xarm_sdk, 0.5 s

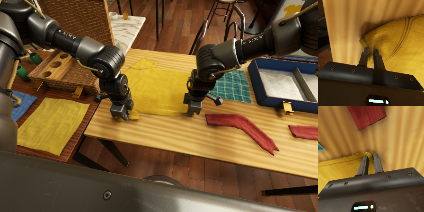R 481 -73 14, 0 1 -100, -100 2 0, 16. L 411 217 14, 0 0 -100, 100 -1 0, 16. Base. Head 10 55. Camera 120 13 553, 56 10 -82, 17 -98 0
right.set_servo_cartesian([481.2, -73.2, 14.1, -179.8, 0.3, -91.2])
right.set_gripper_position(124)
left.set_servo_cartesian([410.8, 216.7, 14.3, -179.7, -0.1, 89.2])
left.set_gripper_position(127)
base.move(0.0, 0.0, 0.0)
head.move(10.0, 55.1)

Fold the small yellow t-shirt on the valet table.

right.set_servo_cartesian([486.6, -73.8, 11.1, -180.2, 0.3, -91.2])
right.set_gripper_position(71)
left.set_servo_cartesian([417.2, 217.0, 11.3, -179.7, -0.1, 89.2])
left.set_gripper_position(69)
